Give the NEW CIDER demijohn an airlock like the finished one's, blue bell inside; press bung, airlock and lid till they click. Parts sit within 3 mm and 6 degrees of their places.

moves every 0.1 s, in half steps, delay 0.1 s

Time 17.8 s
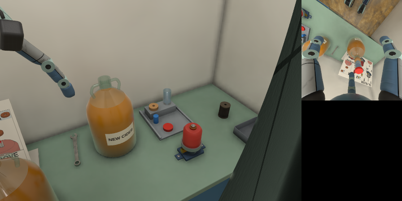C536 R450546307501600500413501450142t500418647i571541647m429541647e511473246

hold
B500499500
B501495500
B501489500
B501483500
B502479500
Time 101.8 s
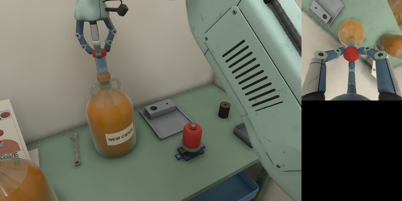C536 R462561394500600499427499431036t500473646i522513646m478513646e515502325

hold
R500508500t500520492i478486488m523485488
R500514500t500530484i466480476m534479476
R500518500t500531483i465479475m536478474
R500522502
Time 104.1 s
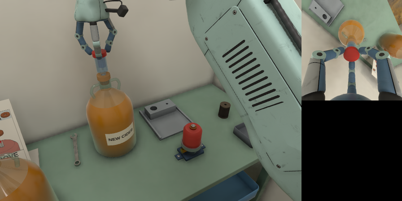C536 R462561394500600499427499431045t500469646i526515646m474516646e515502325

Rt500499500i502501500m497502500
Rt500498501i503501501m497502500
Ri503501501m497501500
Rt500498501i502501501
Rm499500500
Ri501501500
R500496500t500494500i505503500m495503500
R500482500t500488500i511506500m490506500
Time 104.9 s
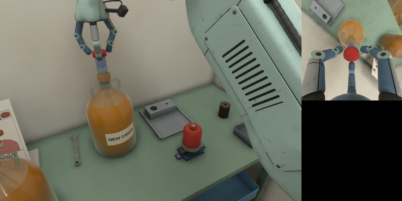C536 R462561394500600499427499431053t500465647i530517647m470517646e515502325

R502466500
R506448495
R511438487
R521446471
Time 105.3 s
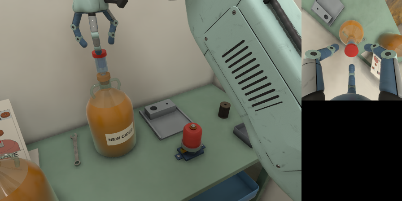C536 R463552393500600500427499431073t500455647i539522647m462522646e515501325

R533462456
R547474438
R558484427
R558488425
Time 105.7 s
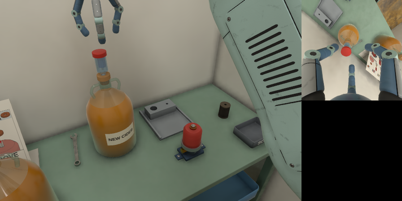C536 R471545382499600500427499431074t500455647i539522647m461522646e526488311

R551490436
R537492454
R523496469
R510498485
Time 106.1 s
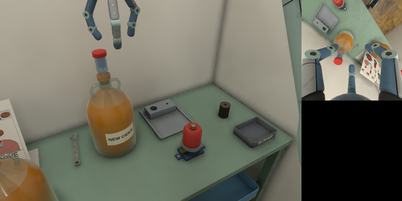C536 R481543370499600500427499431074t500455647i539523647m461522646e535480300

hold
hold
hold
hold
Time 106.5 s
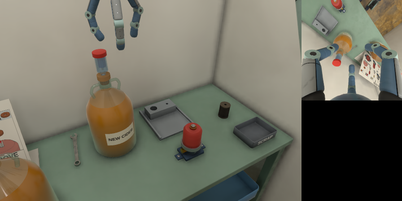C536 R482542368500600500427499431074t500455647i539523647m461522646e535480300

hold
hold
hold
hold
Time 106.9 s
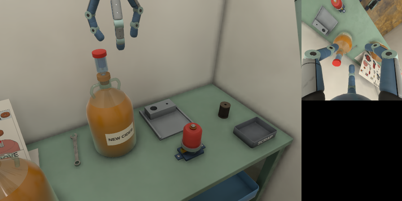C536 R482542368500600499427499431074t500455647i539523647m461522646e535480300

hold
hold
hold
hold
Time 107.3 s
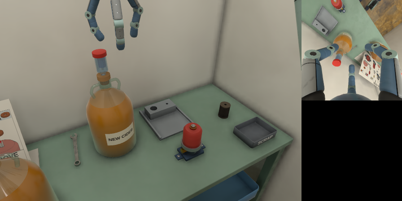C536 R482542368500600499427499431074t500455647i539523647m461522646e535480300

done
